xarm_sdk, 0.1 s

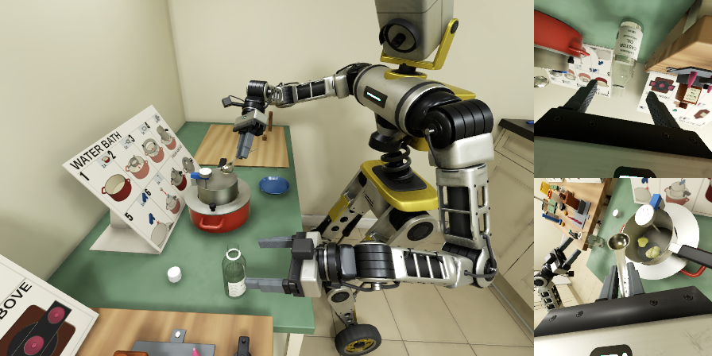R 480 10 196, 28 66 -70, 52 -71 -47, 16. L 461 337 128, 89 -33 -31, 35 94 0, 86. Base. Camera 496 646 530, -12 -83 -55, -99 12 3
right.set_servo_cartesian([480.3, 9.9, 195.8, -146.1, -32.8, 16.1])
right.set_gripper_position(125)
left.set_servo_cartesian([460.8, 337.3, 128.1, -179.4, 71.9, 160.3])
left.set_gripper_position(666)
base.move(0.0, 0.0, 0.0)

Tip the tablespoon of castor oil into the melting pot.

right.set_servo_cartesian([452.3, 46.2, 190.5, -153.4, -41.2, 28.8])
right.set_gripper_position(68)
left.set_servo_cartesian([434.6, 358.8, 161.1, -179.3, 72.0, 160.3])
left.set_gripper_position(744)
